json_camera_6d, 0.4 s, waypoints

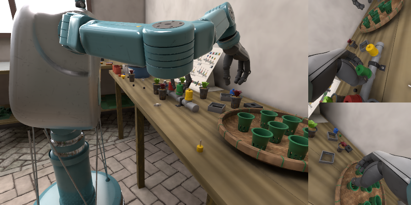R 278 -76 640, -1 94 34, 93 -12 34, 30, tips 15 24 125, 24 69 125, 6 69 125. L 127 -78 905, 1 94 35, -97 -8 24, 35, tips 15 -22 124, 23 -72 125, 7 -73 125. Base. Camera 1078, 1 -94 -34
{"right": {"position": [0.278, -0.076, 0.640], "rotation": [-0.363, -0.321, 0.874, 0.932, -0.117, 0.344], "gripper": 0.030, "thumb": [0.015, 0.024, 0.125], "index": [0.024, 0.069, 0.125], "middle": [0.006, 0.069, 0.125]}, "left": {"position": [0.127, -0.078, 0.905], "rotation": [-0.256, 0.335, -0.907, -0.967, -0.082, 0.243], "gripper": 0.035, "thumb": [0.015, -0.022, 0.124], "index": [0.023, -0.072, 0.125], "middle": [0.007, -0.073, 0.125]}, "base": [0.000, 0.000, 0.000]}

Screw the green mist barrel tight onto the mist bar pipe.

{"right": {"position": [0.279, -0.076, 0.640], "rotation": [-0.363, -0.321, 0.875, 0.932, -0.118, 0.343], "gripper": 0.030, "thumb": [0.015, 0.024, 0.125], "index": [0.024, 0.069, 0.125], "middle": [0.006, 0.068, 0.125]}, "left": {"position": [0.128, -0.080, 0.904], "rotation": [-0.256, 0.335, -0.907, -0.967, -0.081, 0.243], "gripper": 0.039, "thumb": [0.015, -0.020, 0.124], "index": [0.023, -0.074, 0.125], "middle": [0.007, -0.074, 0.125]}, "base": [0.000, 0.000, 0.000]}
